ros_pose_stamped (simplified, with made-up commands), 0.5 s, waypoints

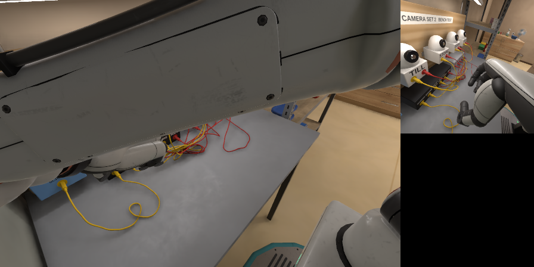R 561 302 1039, 39 -10 -92, 6 -99 13, 31, tips 23 30 157, 23 102 159, 9 62 105, -14 57 94, -30 55 84. Base. Camera 240 401 1344, 55 -55 -63, -71 -71 0
pose: {position: {x: 0.5612, y: 0.3016, z: 1.0392}, orientation: {x: 0.978, y: 0.041, z: 0.196, w: 0.057}}
gripper: {position: 0.0306}
thumb: {thumb_x: 0.0226, thumb_y: 0.0303, thumb_z: 0.1571}
index: {index_x: 0.0228, index_y: 0.1023, index_z: 0.1585}
middle: {middle_x: 0.0091, middle_y: 0.0622, middle_z: 0.1054}
ring: {ring_x: -0.0143, ring_y: 0.0569, ring_z: 0.0939}
little: {little_x: -0.0301, little_y: 0.0552, little_z: 0.0843}
base: {forward: 0.0000, left: 0.0000, turn_left: 0.000}

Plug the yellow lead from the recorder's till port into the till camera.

finished: true
